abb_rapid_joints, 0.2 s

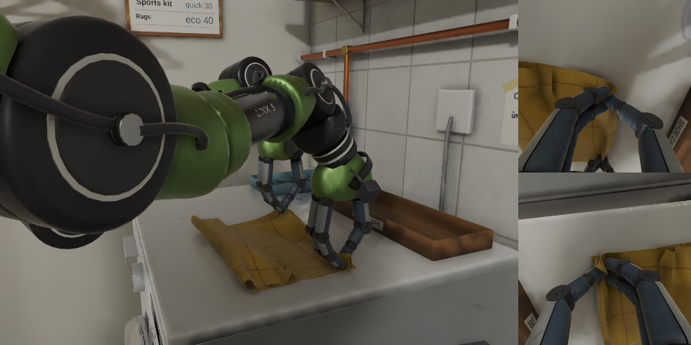R joints -41 57 40 -27 -67 -135, 662 228 18, -1 0 -100, -100 1 1, 0, tips 0 -9 146, 12 8 147, -12 7 147. L joints 21 33 89 14 -86 162, 655 421 43, -3 0 -100, 100 -1 -3, 0, tips 0 7 145, 12 -1 146, -12 -1 146. Torso joints 522. Base. Camera 363 -229 257, 35 91 -21, 93 -36 -1
T_ROB_R: MoveAbsJ [-41.2,56.7,40.2,-27.1,-67.4,-134.5], vmax, fine, tool0;
T_ROB_R: g_MoveTo 0.0;
T_ROB_R: Set_thumb [0.0,-9.0,146.2];
T_ROB_R: Set_index [11.5,7.7,147.2];
T_ROB_R: Set_middle [-11.5,7.0,147.2];
T_ROB_L: MoveAbsJ [21.4,32.8,89.3,13.6,-85.8,161.6], vmax, fine, tool0;
T_ROB_L: g_MoveTo 0.0;
T_ROB_L: Set_thumb [0.0,7.4,144.9];
T_ROB_L: Set_index [11.5,-1.3,146.4];
T_ROB_L: Set_middle [-11.5,-0.8,146.0];
Set_torso [522.5];
Set_base [0.0,0.0,0.0];

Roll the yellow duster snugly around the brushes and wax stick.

T_ROB_R: MoveAbsJ [-41.2,56.7,39.8,-27.0,-67.3,-134.5], vmax, fine, tool0;
T_ROB_R: Set_thumb [0.0,-1.5,145.3];
T_ROB_R: Set_index [11.5,1.1,146.2];
T_ROB_R: Set_middle [-11.5,0.5,146.3];
T_ROB_L: MoveAbsJ [21.4,32.9,89.3,13.6,-85.8,161.6], vmax, fine, tool0;
T_ROB_L: Set_thumb [0.0,-20.1,126.8];
T_ROB_L: Set_index [11.5,22.0,133.0];
T_ROB_L: Set_middle [-11.5,20.8,132.9];
